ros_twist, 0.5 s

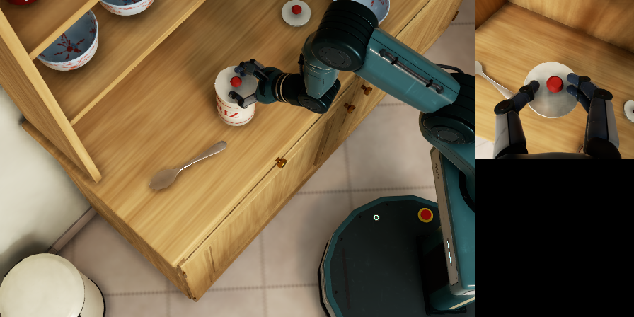R 515 -307 1041, 67 -42 -62, -39 -90 19, 38, tips 0 -29 122, 10 23 123, -10 23 123. Camera 548 343 2408, -2 -33 -94, -100 5 0

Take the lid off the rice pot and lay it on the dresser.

twist: {linear: {x: 0.003, y: -0.001, z: -0.003}, angular: {x: 0.00, y: 0.00, z: 0.00}}
gripper: {position: 0.021}
thumb: {thumb_x: 0.000, thumb_y: 0.002, thumb_z: 0.000}
index: {index_x: 0.000, index_y: -0.010, index_z: 0.000}
middle: {middle_x: 0.000, middle_y: -0.010, middle_z: 0.000}
